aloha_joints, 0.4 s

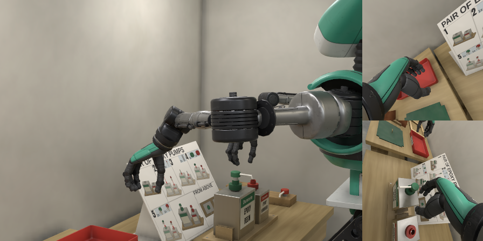R joints 57 71 -59 120 86 -57 -12, 426 -181 246, 0 -1 -100, 57 82 0, 39, tips 15 20 124, 23 73 125, 6 73 126, -10 40 64, -21 39 56. L joints 97 64 -103 110 -122 59 -120, 527 247 246, -1 0 -100, -100 -5 1, 48, tips 15 -16 124, 21 -78 125, 4 -79 125, -12 -79 122, -27 -81 109. Torso joints 343. Base. Camera -282 1525 674, 48 -86 -16, -87 -48 1
[1.694, 1.109, -1.796, 1.916, -2.134, 1.033, -2.098, 0.50, 0.015, -0.016, 0.124, 0.021, -0.078, 0.125, 0.004, -0.079, 0.125, -0.012, -0.079, 0.122, -0.027, -0.081, 0.109, 1.001, 1.237, -1.035, 2.089, 1.504, -0.993, -0.207, 0.40, 0.015, 0.020, 0.124, 0.023, 0.073, 0.125, 0.006, 0.073, 0.126, -0.010, 0.040, 0.064, -0.021, 0.039, 0.056, 0.343, 0.000, 0.000, 0.000]

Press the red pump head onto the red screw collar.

[1.694, 1.109, -1.797, 1.916, -2.135, 1.033, -2.098, 0.50, 0.015, -0.016, 0.124, 0.021, -0.078, 0.125, 0.004, -0.079, 0.125, -0.012, -0.078, 0.122, -0.027, -0.081, 0.109, 0.889, 1.513, -1.028, 2.129, 1.485, -0.800, -0.071, 0.39, 0.015, 0.021, 0.124, 0.023, 0.073, 0.125, 0.006, 0.073, 0.126, -0.010, 0.040, 0.066, -0.021, 0.038, 0.059, 0.343, 0.000, 0.000, 0.000]
